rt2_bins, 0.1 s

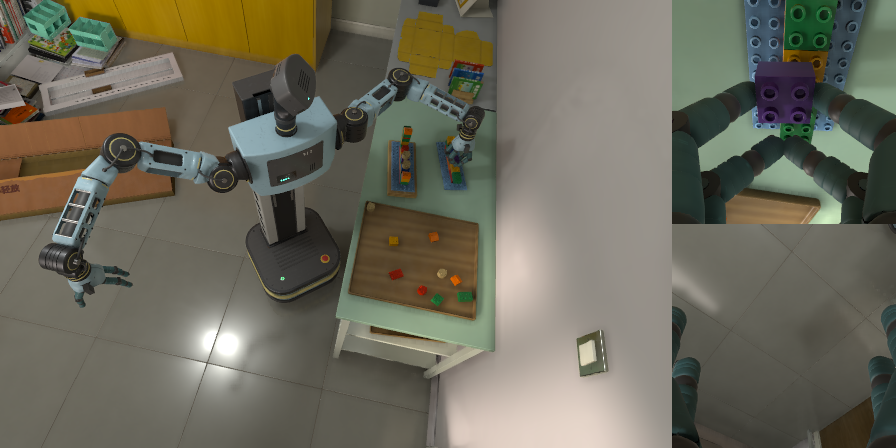R 215 -670 229, 0 0 -100, 0 100 0, 112, tips 19 -66 131, 19 66 131, -19 66 131, -19 -66 131. L 228 662 91, 12 -6 -99, 42 91 0, 26, tips 18 21 131, 19 -21 131, -19 -7 127, -19 7 127. Base. Camera 844 -306 1358, -40 27 -88, 47 88 5

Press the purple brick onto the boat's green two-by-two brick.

0 128 128 128 128 128 128 0 128 128 128 128 128 128 128 128 128 128 128 128 126 130 124 128 128 128 231 128 128 128 128 128 128 128 128 128 128 128 128 128 128 128
